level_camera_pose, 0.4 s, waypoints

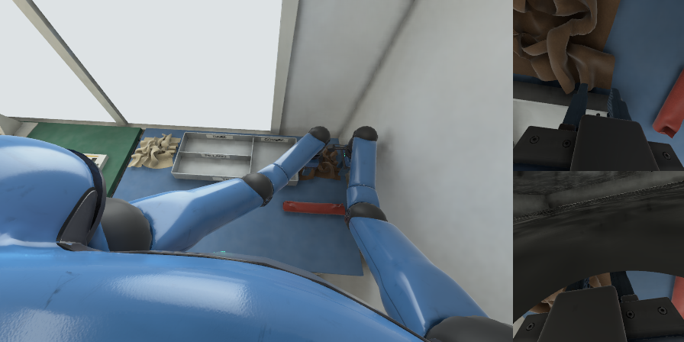R 385 753 456, 0 100 0, -7 0 -100, 32. L 222 753 457, 0 100 0, -8 0 -100, 32. Base. Camera 814, 0 86 51, 100 0 0
R596688364500600500493500400032 L556688364500600500492500400032 B500500500

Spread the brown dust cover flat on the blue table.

R596694364 L556694364 B501500500
